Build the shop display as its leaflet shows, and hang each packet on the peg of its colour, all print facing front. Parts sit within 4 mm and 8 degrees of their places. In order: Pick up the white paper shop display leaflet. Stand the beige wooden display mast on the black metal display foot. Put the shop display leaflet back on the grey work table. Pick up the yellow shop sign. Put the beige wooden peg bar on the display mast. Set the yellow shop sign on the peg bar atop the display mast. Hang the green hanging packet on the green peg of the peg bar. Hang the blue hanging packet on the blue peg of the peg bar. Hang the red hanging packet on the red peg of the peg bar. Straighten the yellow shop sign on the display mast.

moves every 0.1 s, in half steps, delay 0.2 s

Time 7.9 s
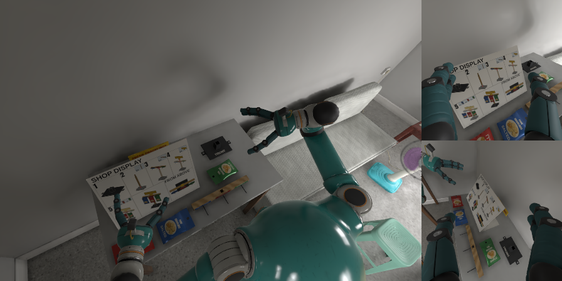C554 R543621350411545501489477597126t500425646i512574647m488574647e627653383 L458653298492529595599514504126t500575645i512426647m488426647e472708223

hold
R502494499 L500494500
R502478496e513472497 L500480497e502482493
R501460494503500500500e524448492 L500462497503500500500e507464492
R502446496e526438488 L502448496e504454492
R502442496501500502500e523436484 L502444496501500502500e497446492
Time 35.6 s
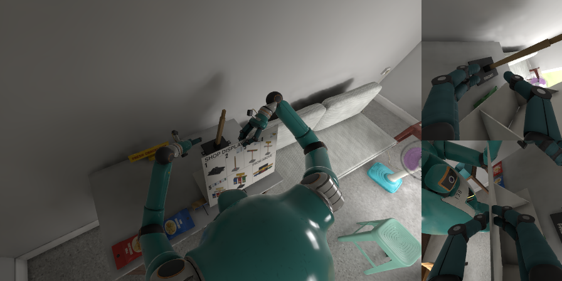C554 R552666369448553433457551574000t500494645i512506646m488508646e634668365 L496690384547554569576435500042t500530645i512472646m488471647e461698281

L476502482476474484500
L476504482476474484500
L478504483476476486500
L476506482476474486500
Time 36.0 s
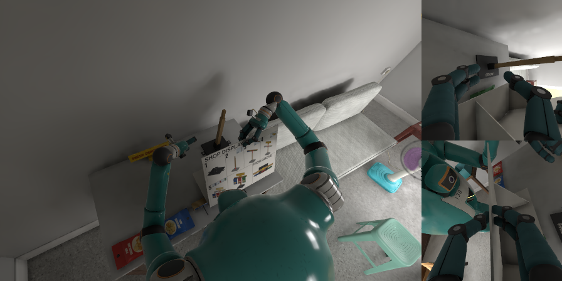C554 R552666369448553433457551574000t500494645i512506646m488508646e634668365 L491690380540562568565429526042t500530645i512472646m488471647e462699281

R491494495 L476508482476474486500
R474484482 L478510483476474486500
R456474467 L478510485478474485500
R440464457 L478510485478474485500e478490499
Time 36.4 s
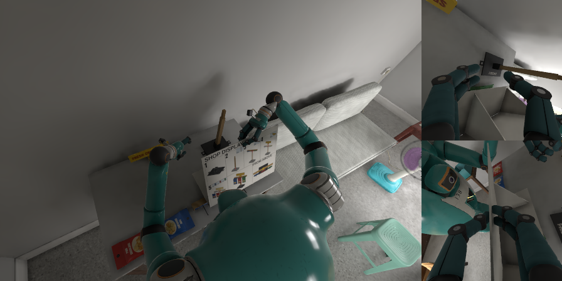C554 R551666369448553433457551574000t500494645i512506646m488508646e634668366 L486691377535569564552429548042t500530645i512472646m488471647e463698282

R429458449 L478514483476474486500e456482494
R427458447 L476514482476474486500e451478493
R427458449 L478516485476474484500e462482495
R429458449 L480516485478476485500e468484495
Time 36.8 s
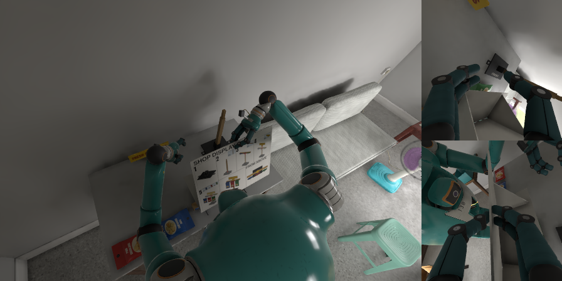C554 R538658360448553433457551574000t500494645i512506646m488508646e626667370 L480694372530577556530436571042t500530645i512472646m488471647e458696282

R429458449 L480516487478476485500e476486497
R427458447 L480518487476474484500e484488500
R434462454 L480520487476474486500e480486497
R449470462 L480522485476474486500e477486495
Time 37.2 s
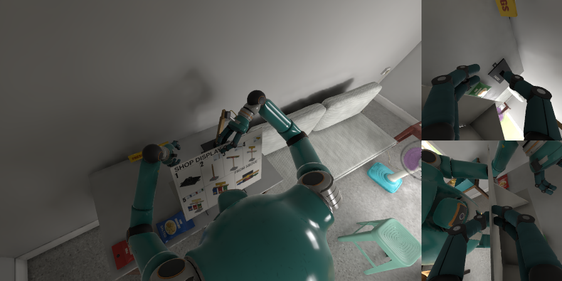C554 R522650348448553433457551574000t500494645i512506646m488508646e612664376 L476698369529583548508448585042t500530645i512472646m488471647e451693281

R467480477 L480520487476474484500e473484494
R487490490 L482520487478474485500e482488497
L483520490478474485500e486490498
L481520489476474484500e482486497
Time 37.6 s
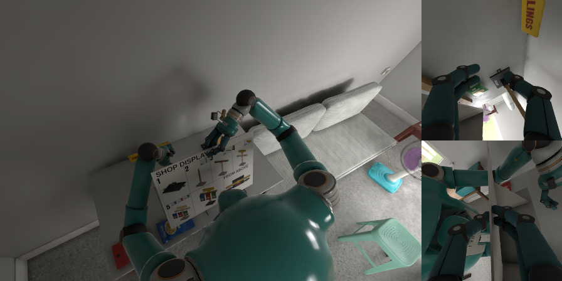C554 R511643340448553433457551574000t500494645i512506646m488508646e599660380 L471703366530588538485465593042t500530645i512472646m488471647e446690280

L482520487476474486500e486488500
L484522488478474487500e484488498
L485520490480478487500e482486497
L487514494483482490500
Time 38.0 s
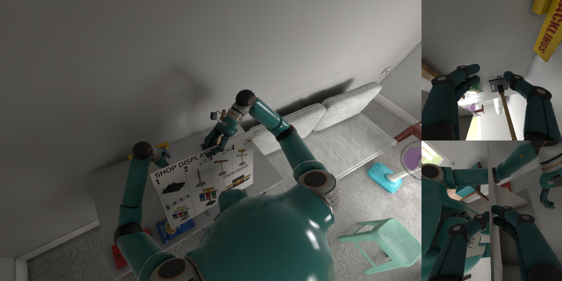C554 R511643340448553433457551574000t500494645i512506646m488508646e599660380 L468706363533590530466482592042t500530645i512472646m488471647e443687280

L492508497489488492500
L498504498
hold
hold
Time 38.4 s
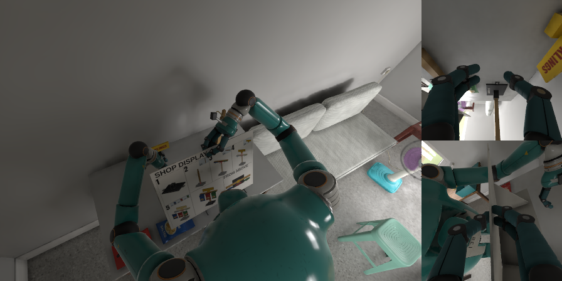C554 R511643340448553433457551574000t500494645i512506646m488508646e599660380 L465710361537590522451499587042t500530645i512472646m488471647e441686279

B502502500
B509509499
B517517498
B523523498
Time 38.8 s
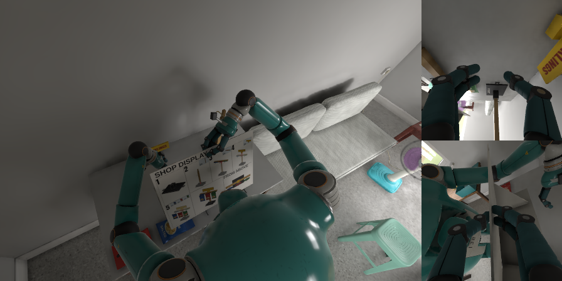C554 R511643340448553433457551574000t500494645i512506646m488508646e599660380 L465710361537590521450500587042t500530645i512472646m488471647e441686279

B523523498
B518518498
B509509499
hold
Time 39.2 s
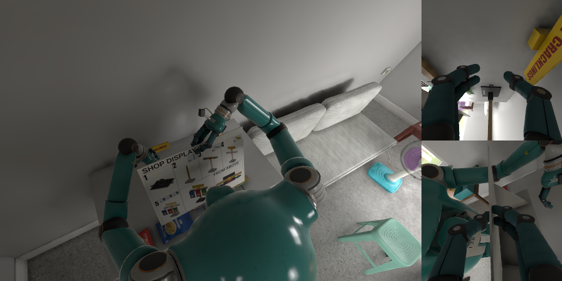C554 R498643344448553434457551575000t500493645i512506646m488508646e588660383 L453711365537590521451500587042t500530645i512472646m488471647e429686283

hold
hold
hold
hold
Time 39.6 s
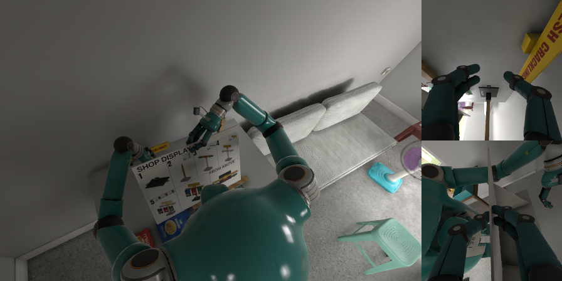C554 R496643344447553434457551575000t500494645i512506646m488508646e585660384 L450710366537590521451500587042t500530645i512472646m488471647e426686284

hold
hold
L481492505498500498500
L460484513497500495500
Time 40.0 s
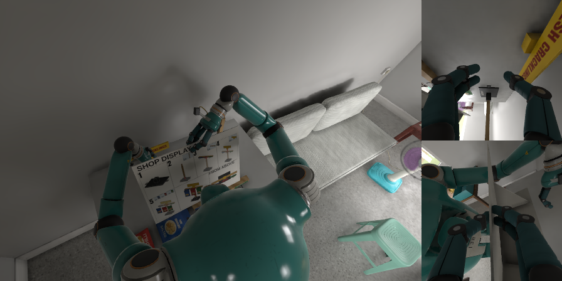C554 R496643344447553434457551575000t500493645i512506646m488508646e585660384 L450711366537590521451500587042t500530645i512472646m488471647e426686284

L442476524496500497500
L431472535
L426466538500498502500
L428462539501498504500
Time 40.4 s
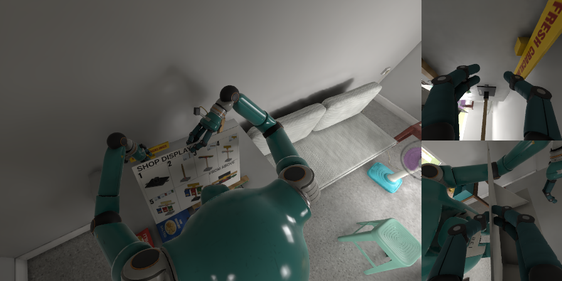C554 R496643344447553434457551575000t500494645i512506646m488508646e585660384 L443707369539590519451502587042t500530645i512472646m488471647e424681288

L429460535503500505500
L433466529
L459492519502500502500
L486516510
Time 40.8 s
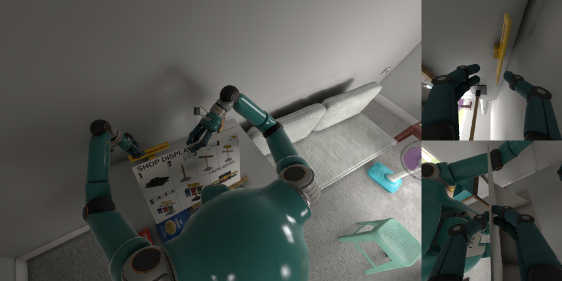C554 R496643344447553434457551575000t500494645i512506646m488508646e585660384 L427699377538590520451501587042t500530645i512472646m488471647e420668295

L499518504
hold
hold
hold
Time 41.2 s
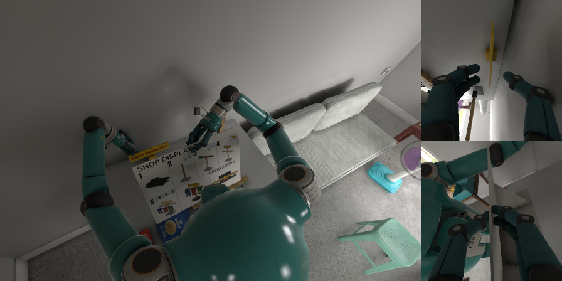C554 R496643344447553434457551575000t500494645i512506646m488508646e585660384 L422700380537591521451500587041t500529645i512472646m488471647e420664298

L504520503t500492500i500508500m500508500
L507540505498498500500t500497500i500502500m500502500
L511562506t500487496i500510498m500510498e520526505
L513568506t500476490i500518494m500519494
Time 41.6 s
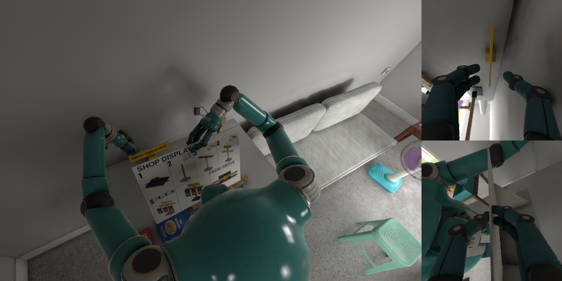C554 R496643344447553434457551575000t500494645i512506646m488508646e585660384 L422701380536591522451499587038t500528645i512473646m488473647e420665298

L514558504t500499501i500502501m500502501
L508540503t500506503i500497502m500497502
L505532505t500497501i500504500m500504500
L506530503t500503502i500498501m500499501
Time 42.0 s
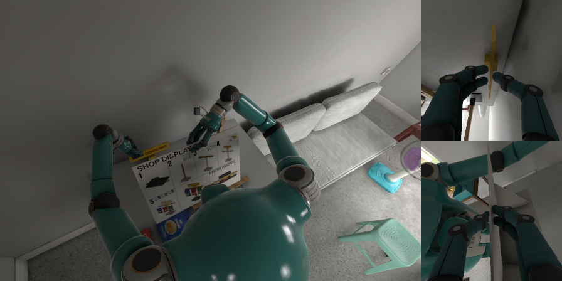C554 R496643344447553434457551575000t500494645i512506646m488508646e585660384 L424715381537591521450500587007t500510640i512486644m488486644e424670298

L504518501t500495499i500505499m500505499
Lt500506502i500497501m500497501
L500500500i500498501
Lt500499501i500502501m500502501
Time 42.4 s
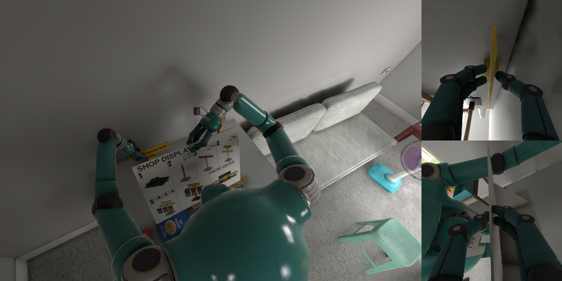C554 R496643344447553434457551575000t500494645i512506646m488508646e585660384 L425720382537591521450500587014t500515644i512484646m488484646e425672298

hold
Lt500496500i500504500m500505500
Lt500496500i500505500m500505500
Lt500496500m500505500
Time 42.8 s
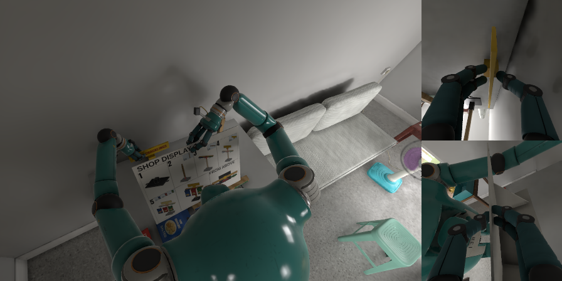C554 R496643344447553434457551575000t500494645i512506646m488508646e585660384 L425721382537591521450500587013t500515645i512485646m488485647e426672298

Lt500496500i500505500m500505500
Lt500496500i500505500m500505500
Lt500501500i500505500m500500499
Lt500494497i500504498m500505497
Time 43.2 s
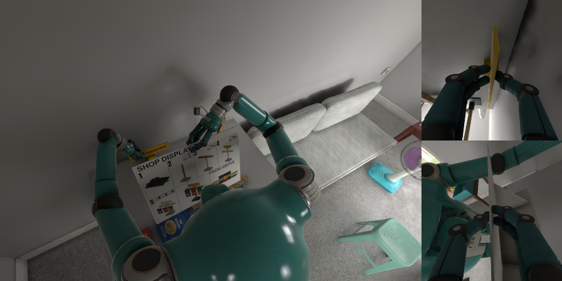C554 R496643344447553434457551575000t500494645i512506646m488508646e585660384 L425720382537591521450500587005t500512645i512489647m488490647e426672298

Lt500482491i500512494m500514493
Lt500472483i500519489m500521489
Lt500471482i500521488m500523488
L500498500i500522488
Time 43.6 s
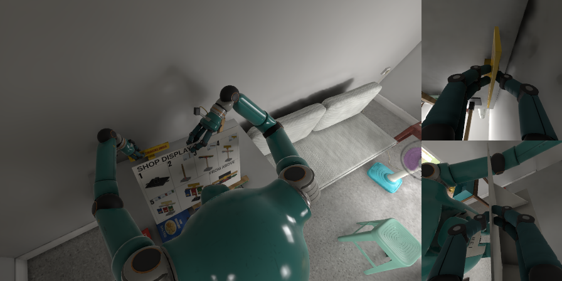C554 R496643344447553434457551575000t500494645i512506646m488508646e585660384 L425721382537591521450500587001t500510645i512492646m488492646e425672298

L500492500
L500484500
L500470500t500473483
L500456500
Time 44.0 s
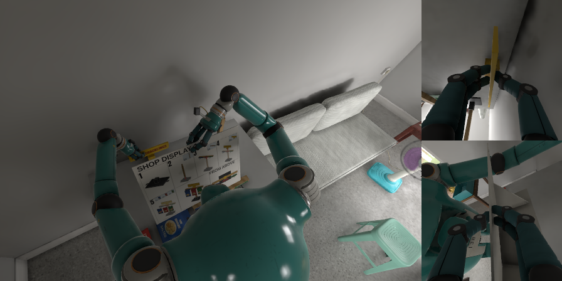C554 R496643344447553434457551575000t500494645i512506646m488508646e585660384 L425720382537591521450500587000t500509644i512492646m488492646e425672298

L500444500
L500440500500500498500
L500450500
L500464500
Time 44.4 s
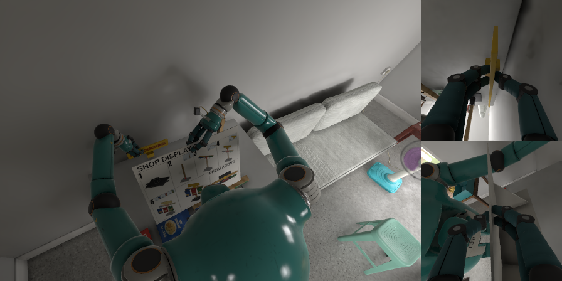C554 R496643344447553434457551575000t500494645i512506646m488508646e585660384 L425711382536591521450500587000t500509644i512492646m488492646e423669298

L500480500
hold
L500500500
hold
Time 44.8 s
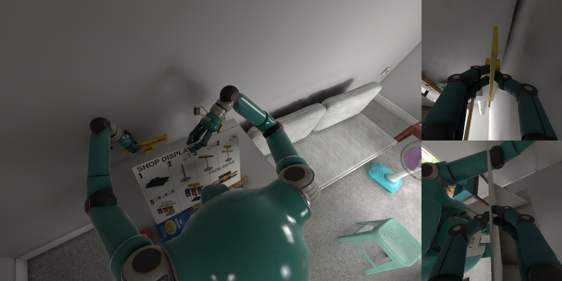C554 R496643344447553434457551575000t500494645i512506646m488508646e585660383 L425703382537591521450500587000t500509644i512492646m488492646e422666299

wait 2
L493480495499496508500e498502498
L481456489500492516500
L466434483503490523500
R496500499 L455422476502490529500
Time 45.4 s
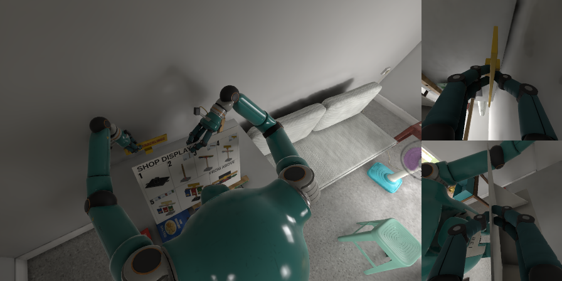C554 R496643344447553434457551575000t500494645i512506646m488508646e585660384 L425703382536591521450500587000t500509644i512492646m488492646e422666299

R475508505 L449418471502490531500e457450474
R450516509500500498500 L448420469502492531500e448434467
R424526512 L448420467502494531500e450426465
R406536511498500498500 L454422469502496531500e462430471
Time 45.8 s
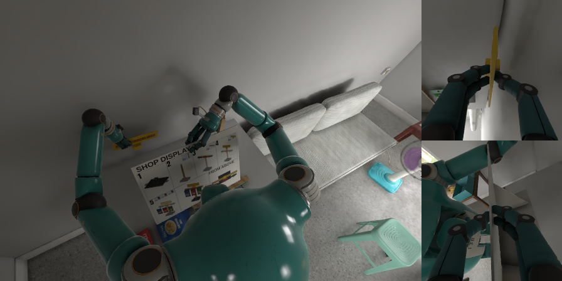C554 R494644345447553434457551575000t500494645i512507646m488508646e583660384 L415686377513596525444487582000t500509644i512492646m488492646e415659295

R398538510496498497500 L468430480502496527500e474438480
R398538508497500495500 L482450485501496520500e484450488
R396536508497500495500 L491474493498498512500e491472493
R396534510496500497500
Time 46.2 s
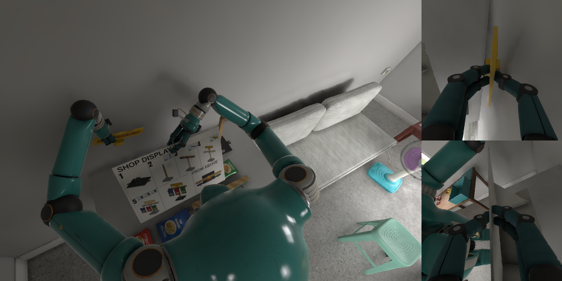C554 R475651347449553432457553573000t500493645i512506646m488508646e567660382 L405669371490596526445473579000t500509644i512492646m488492646e406645288

R402542511494500497500
R416550509494502497500
R449554505496502497500
R479548503
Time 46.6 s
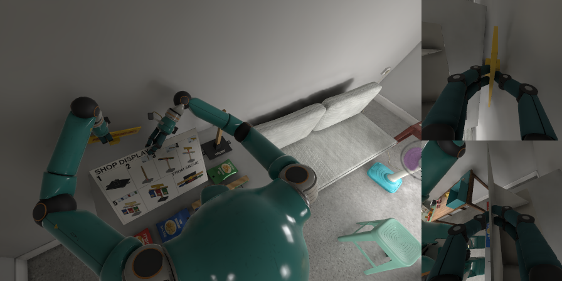C554 R452659349451552430458557571000t500493645i512506646m488508646e548659378 L404666370485595526446470579000t500509644i512492646m488492646e405641287

R497526504m500473485
R502508500
hold
hold
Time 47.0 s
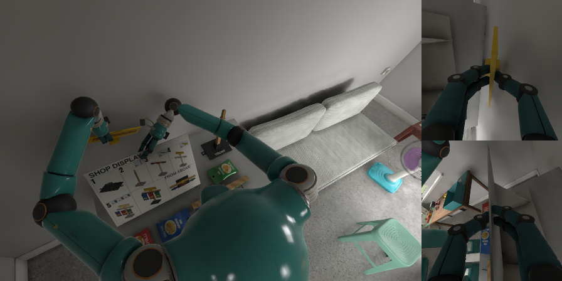C554 R445669350452552429459558571000t500493645i512506646m488508646e543661374 L404666370485596526446470579000t500509644i512492646m488492646e405641287

hold
L500500500502500500500
hold
hold
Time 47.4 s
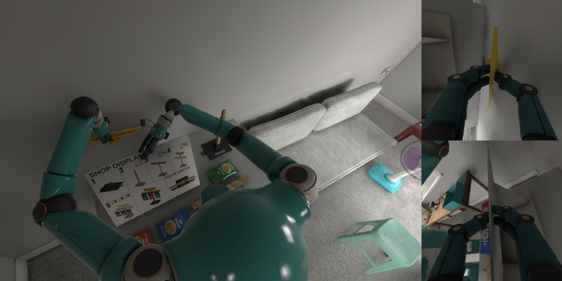C554 R445669350451552430460558571000t500493645i512506646m488508646e543661374 L404666370485596526446470579000t500509644i512492646m488492646e405641287

R500498500 E502500
E517500
E544500
E578500
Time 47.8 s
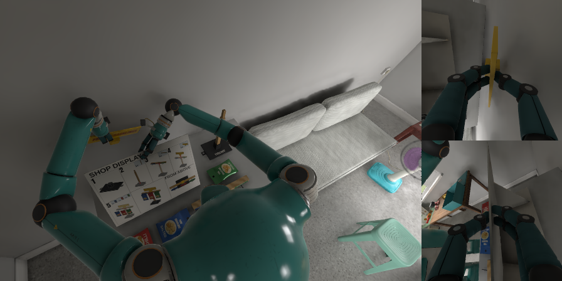C554 R445669350451552430460558571000t500493645i512506646m488508646e543661374 L404666370485595526446470579000t500509644i512492646m488492646e405641287

E609500
R500498500498500499500 Li500522487m500522489 E630500
E638500
E631500
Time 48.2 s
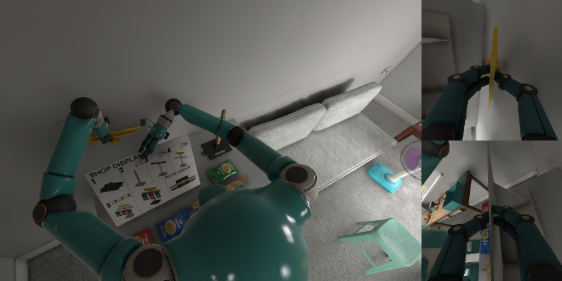C554 R445669350451552430460558571000t500493645i512506646m488508646e543661374 L404666370485595526446470579000t500509644i512492646m488492646e405641287

E611500
E579500
hold
hold
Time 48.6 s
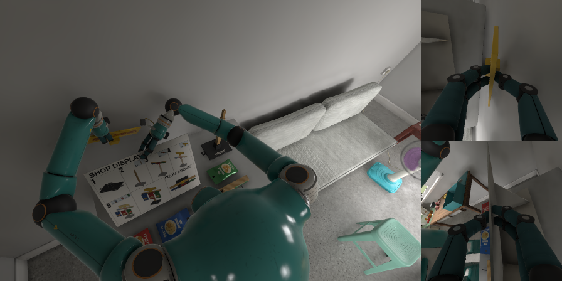C554 R445669350451552430460558571000t500493645i512506646m488508646e543661374 L404666370485595526446470579000t500509644i512493646m488492646e405641287

hold
hold
hold
hold
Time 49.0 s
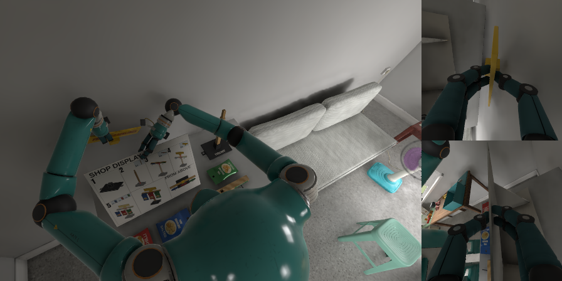C554 R445669350451552430460558571000t500493645i512506646m488508646e543661374 L404666370485595526446470579000t500509644i512493646m488492646e405641287

hold
R501510497497498497500
R501522497496498495500
R501528497496500495500
R501524497497500497500
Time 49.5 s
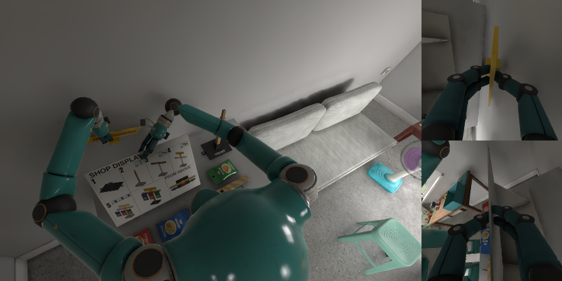C554 R445670350452551429460559570000t500493645i512506646m488508646e543661374 L404666370485595526446470579000t500509644i512493646m488492646e405641287

R501518497 L502498499
R502514499
R500512500
R500510500
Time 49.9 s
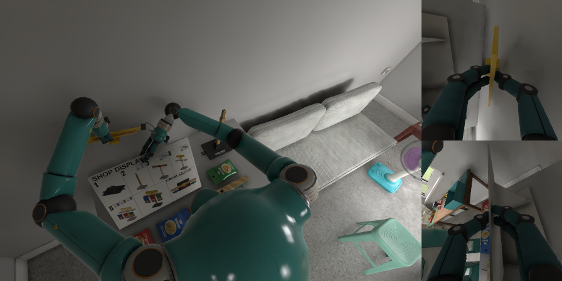C554 R445675349453551428461561569000t500493645i512506646m488508646e543664372 L404666370485595526446470579000t500509644i512493646m488492646e405641287

hold
hold
R500502500t500521488i500485492m500479489
Rt500507497i500495498m500493497
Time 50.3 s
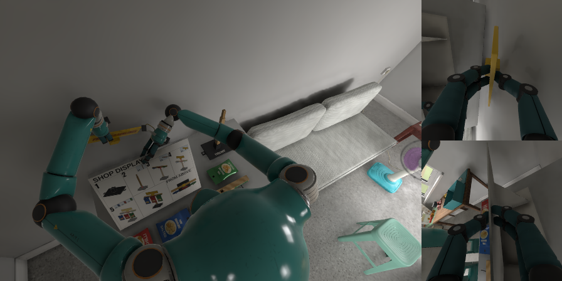C554 R445677349453551428460561569000t500493645i512506646m488508646e543665372 L404666370485595526446470579000t500509644i512493646m488492646e405641287

Rt500499500i500501500m500501500
Rt500499499i500502500m500502500
Rt500498499i500504500m500503500
Rt500497499i500505500m500504500
Rt500488500i500513500m500512500
Rt500484500i500514500m500512500
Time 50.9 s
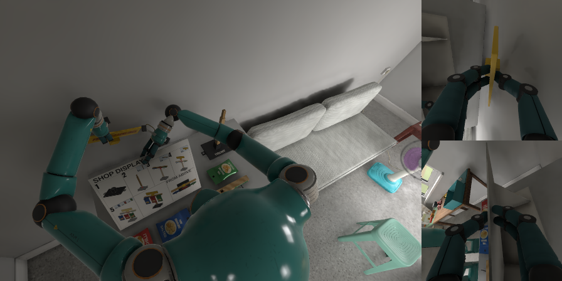C554 R445678349453551428461562568004t500489645i512509646m488511646e543665372 L404666370485595526446470579000t500509644i512493646m488492646e405641287

Rt500489500
Rt500496500
R500498500
R501490506
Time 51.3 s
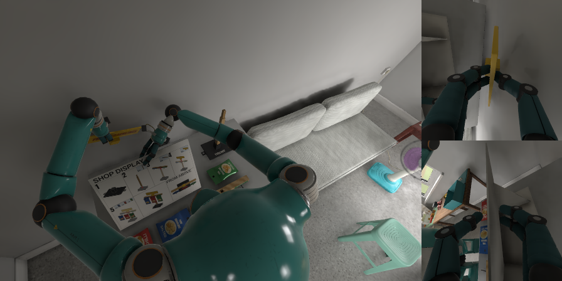C554 R445678349453551428461562568030t500475645i512522646m488522646e543665372 L404666370485595526446470579000t500509644i512493646m488492646e405641287

R501478513
R502464523
R502452532t500495500i500505500m500505500 L502498499499500498500
R504442538503498501500t500487500i500513500m500514500 L507486490500496491500e496486491
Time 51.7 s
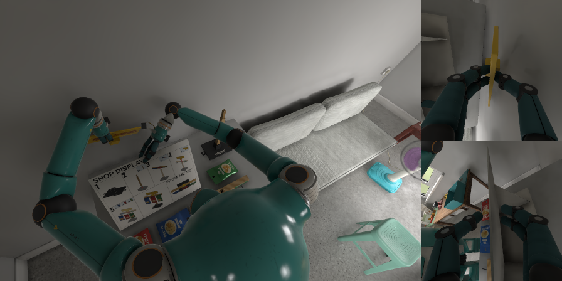C554 R446674351453551428461561568031t500475645i512524646m488523647e543663372 L404666370485595526446470579000t500509644i512493646m488492646e405641287

R514436535504496500500t500483500i500517500m500518500 L512472479501494484500e488472479
R544434519512496501500 L521454464504490474500e481460464
R575446496516496501500m500507500 L531444453502488466500e477456455
R596470480519496502500 L537432446503488463500e478458453
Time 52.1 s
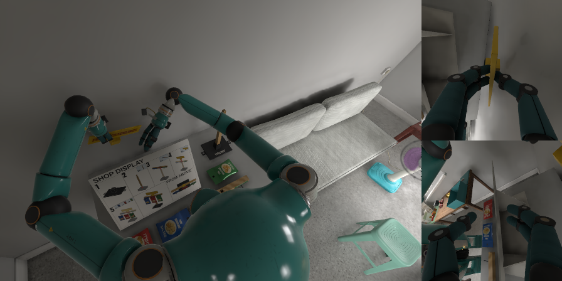C554 R448661359454553428459559569058t500462645i512537646m488537647e541654375 L406662367492596526441474577000t500509644i512493646m488492646e403638285

R603500470519496502500 L538430443503486463500e483468453
R601522467518496501500 L537428446503486463500e486466449
R597540466515496500500 L533434447503488463500e488470450
R590556470515498500500 L525450460501490469500
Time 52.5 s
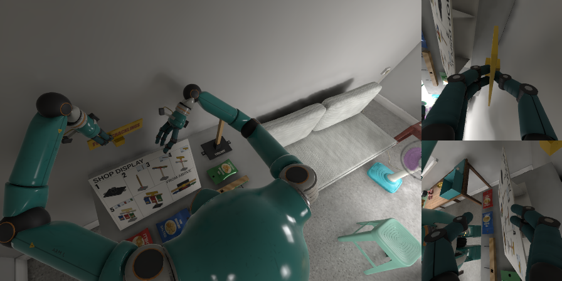C554 R469657354455562436457548576066t500458645i512541646m488541647e558656382 L414647355515595529429490569000t500509644i512493646m488492646e399630275

R584564472515498500500 L518466472501492478500
R579572475515498500500 L509484487500496487500
R573578477515500500500 L503494497
R568584480515500500500
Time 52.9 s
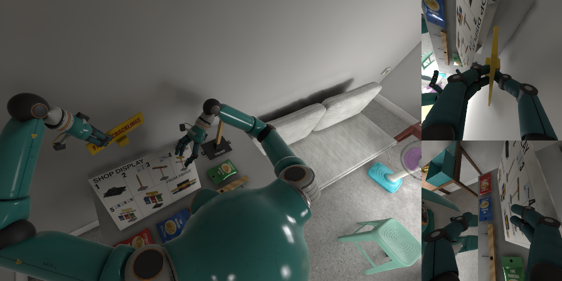C554 R488670348456570444456538581066t500458645i512541646m488541647e578664382 L420638347531590532423503564000t500509644i512493646m488492646e397626266

R565586483515498500500
R561590485515498500500
R555590486515500500500
R542576487513500499500
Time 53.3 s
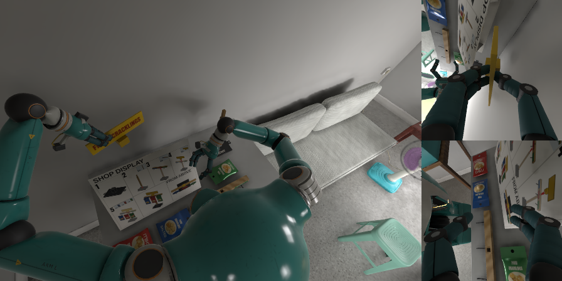C554 R503689344455576452456528585066t500458645i512541646m488541647e597672376 L420637347532589532423504564000t500509644i512493646m488492646e397626266

R531556490510500498500
R516532497506500499500
R506510499
hold
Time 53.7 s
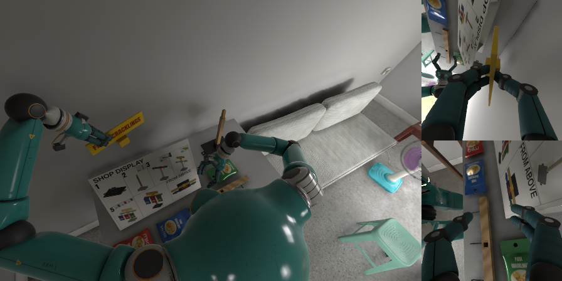C554 R512704342456580459456521587066t500458645i512541646m488541647e609676369 L420637347532589532423504564000t500509644i512493646m488492646e397626266

hold
B499499500
B494495500
R500500500 B484487500
B475480500
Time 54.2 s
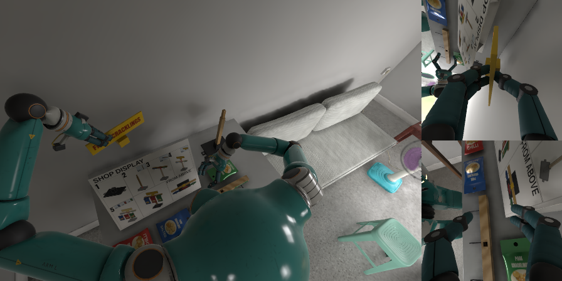C554 R512704342456580459456520588066t500458645i512541646m488541647e611676369 L420637347532589532423504564000t500509644i512493646m488492646e397626266

B472477500
B476480500
B485488500
hold
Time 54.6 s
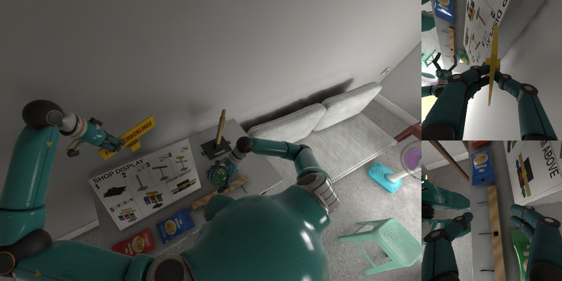C554 R523704337456580459456520587066t500458645i512541646m488541647e621677364 L431637342532589532423504564000t500509644i512493646m488492646e408626262

hold
hold
L502498499
hold
